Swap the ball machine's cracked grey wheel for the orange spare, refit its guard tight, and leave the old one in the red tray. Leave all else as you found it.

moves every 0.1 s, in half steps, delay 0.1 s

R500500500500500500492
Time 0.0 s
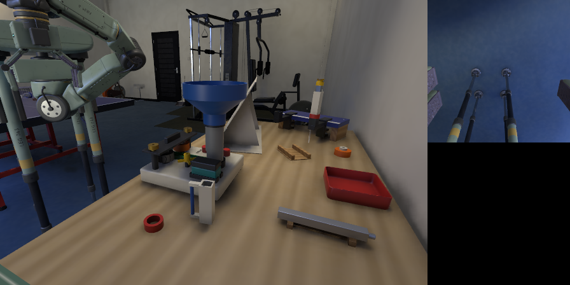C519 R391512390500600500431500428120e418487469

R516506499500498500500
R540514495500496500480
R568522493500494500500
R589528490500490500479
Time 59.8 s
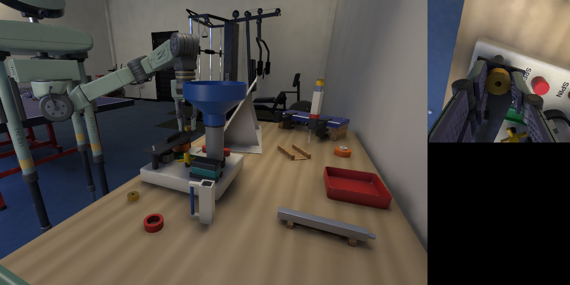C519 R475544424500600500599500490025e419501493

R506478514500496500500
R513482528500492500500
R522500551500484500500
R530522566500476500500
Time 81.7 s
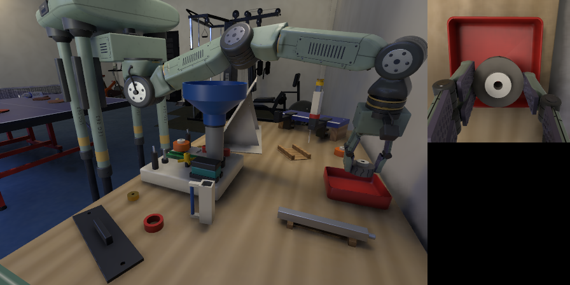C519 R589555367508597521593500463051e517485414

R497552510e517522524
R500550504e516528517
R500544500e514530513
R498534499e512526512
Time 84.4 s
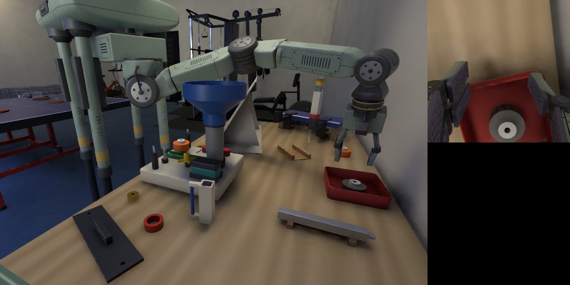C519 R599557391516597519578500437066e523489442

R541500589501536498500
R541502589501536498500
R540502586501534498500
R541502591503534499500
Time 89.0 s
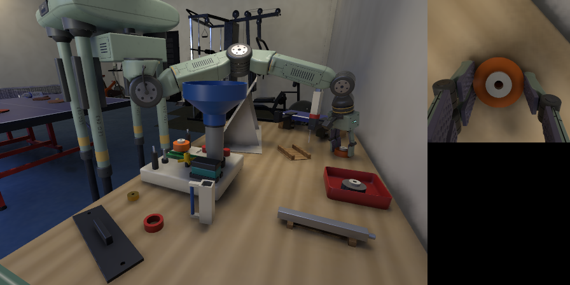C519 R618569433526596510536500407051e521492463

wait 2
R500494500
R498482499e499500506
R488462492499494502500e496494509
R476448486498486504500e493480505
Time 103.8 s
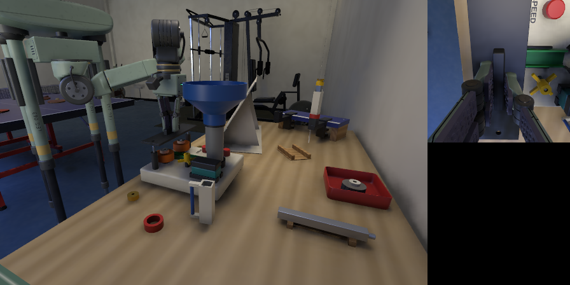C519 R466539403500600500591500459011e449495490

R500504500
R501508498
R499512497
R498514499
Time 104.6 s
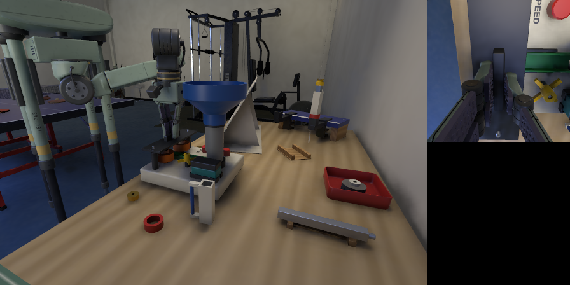C519 R466545403500600500591501459011e449498491

R500506500
hold
hold
R500502500500500500516
hold
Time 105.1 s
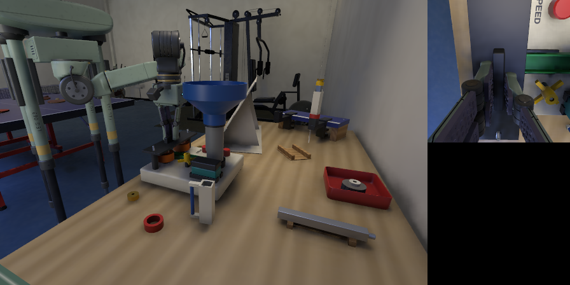C519 R466546403500600500591500459012e449498491

hold
hold
R500500500
hold
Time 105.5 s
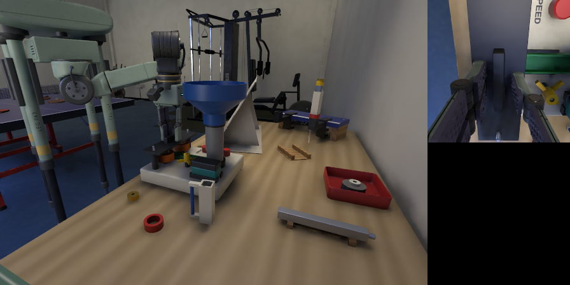C519 R466546403500600500591500459028e449498491

R500496500
R500488500
R500480500
R500478500
R505476509500504500503
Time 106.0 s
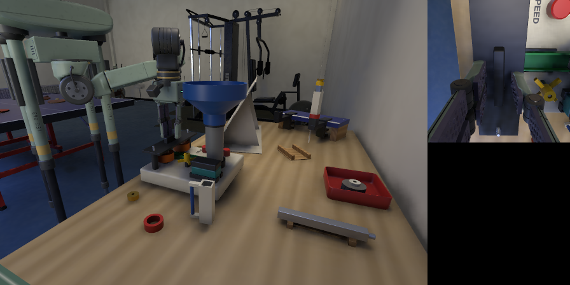C519 R466543403500600500591500459028e449497490

R512474526500510500500
R521480548500518500505
R529488565500528500500e476490550
R534498576500536500500e468486558
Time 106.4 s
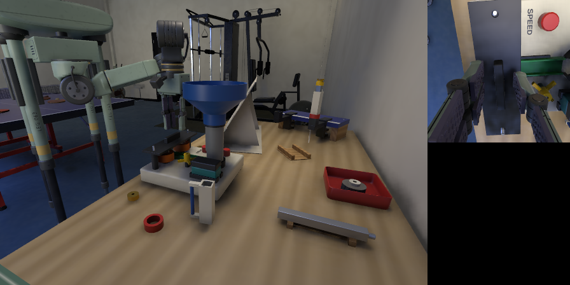C519 R470539412500600500585500448033e446496497

R535506579500538500500e470502557
R538512578500540500505e474520554
R536518577500540500500e472508549
R533526574500538500505e468500547
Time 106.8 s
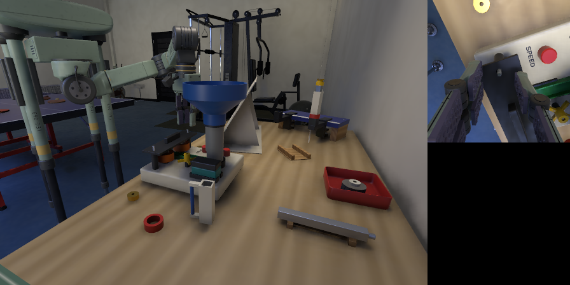C519 R477541428499600500567500426038e440497509

R532536571500538500500e472512544
R528548562500538500503
R524564552501538498500
R516566536501532498500
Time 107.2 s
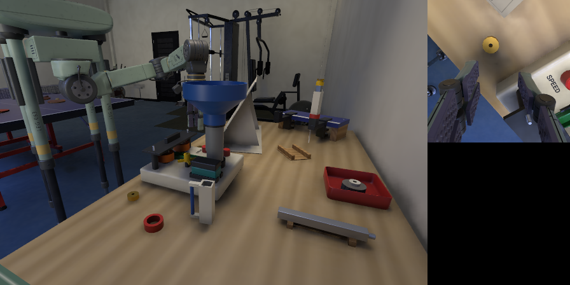C519 R483551441500600499545500411044e435502517

R508560520503520499500
R505540509502510501500
R502520501500504500500
hold
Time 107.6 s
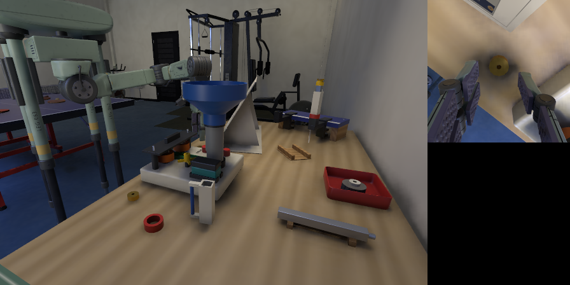C519 R485560444499600500535500406044e434507519

hold
R500518500
R500536500
R500544500
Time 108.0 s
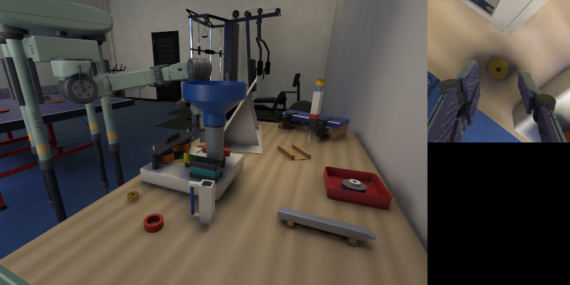C519 R484563444500600500536500407044e434509519

R500540500
R498530499
R500522500
R500512500
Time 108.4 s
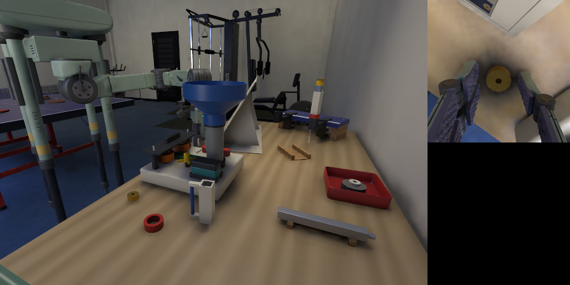C519 R484570444500600500536500407044e434512519

hold
hold
R500500500500500500472
hold
hold
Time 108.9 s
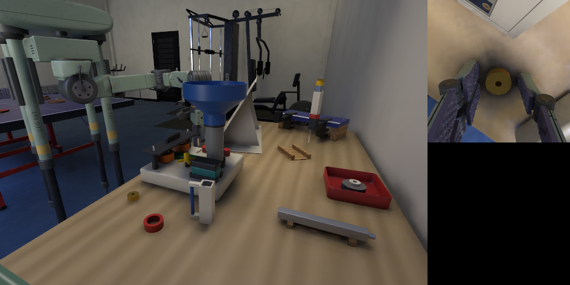C519 R484571444500600500536500407042e434513519

hold
hold
hold
hold
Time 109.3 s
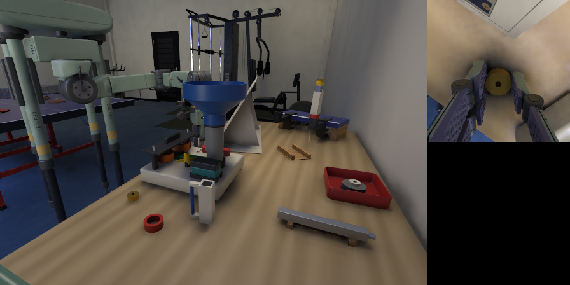C519 R484571444500600500536500407026e434513519

hold
hold
hold
R500494500
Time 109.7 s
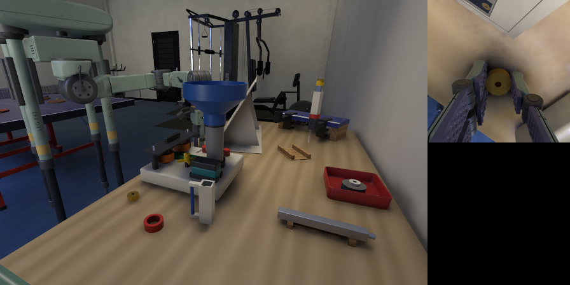C519 R484571444500600500536500407025e434513519

R500482500500498500500
R498460499500486500500
R495442496500472500500
R488424488500452500500
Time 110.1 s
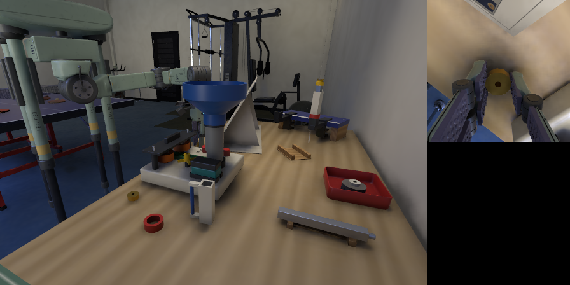C519 R484563444500600500545500411025e434509519

R481412475500438500500
R474410458500430500500
R473422445502430501500
R474436434499432502500
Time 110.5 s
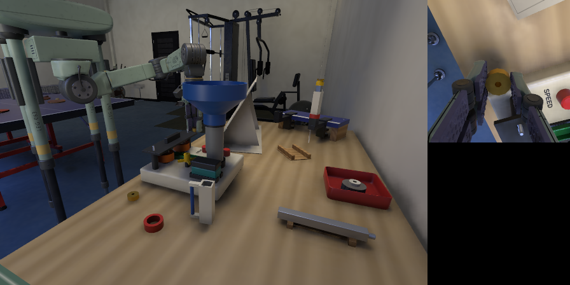C519 R479545436500600500581500442025e436496514

R478456436499444502500
R482478445500460500500
R488500461500476500500
R496508480
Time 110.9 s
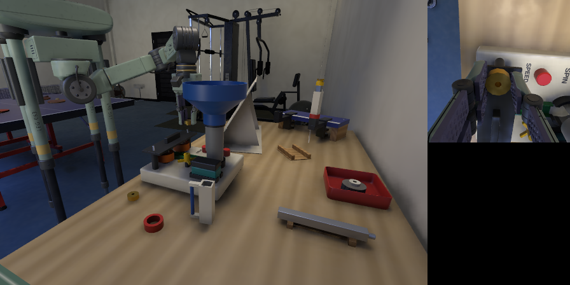C519 R475540424500600501595500469025e439490506

hold
hold
hold
R500504500
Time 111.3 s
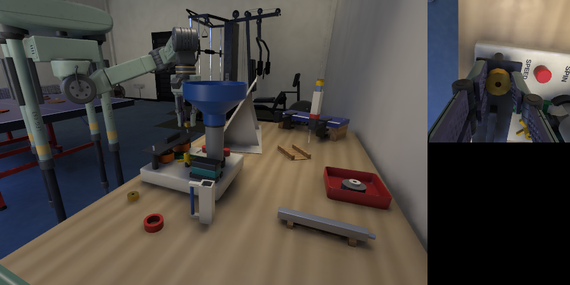C519 R475541424500600500595500470025e439490506

R500510500
R500514500
R500514500
R499512502
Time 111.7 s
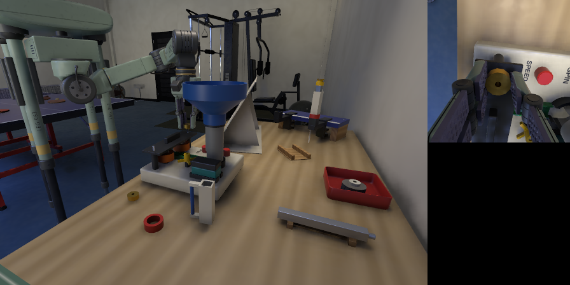C519 R475543424500600500595500470025e440491506

R499510502
R500510500
R500508500
R498506499
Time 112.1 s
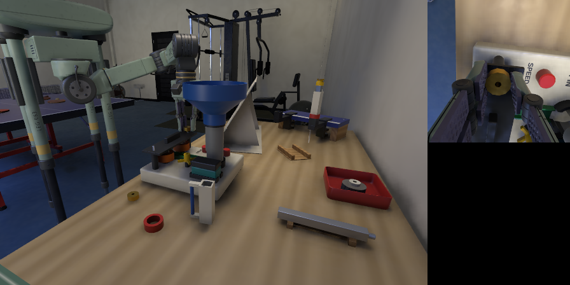C519 R475545424500600500595500470025e440492506

hold
hold
R498502499500546500500
R498502499500592500500
R498502499500614500500
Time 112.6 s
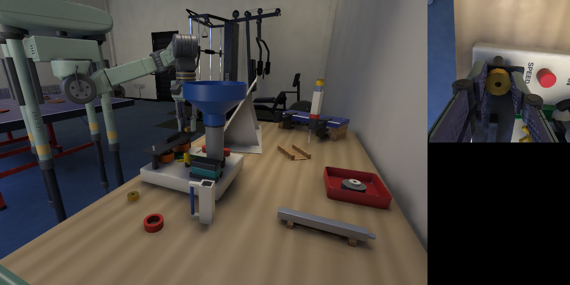C519 R475545424500600500587500451025e441495506

R498502499500616500500
R498502499500616500500
R498502499500618500500e500502500
R498504499500618500500e497494501
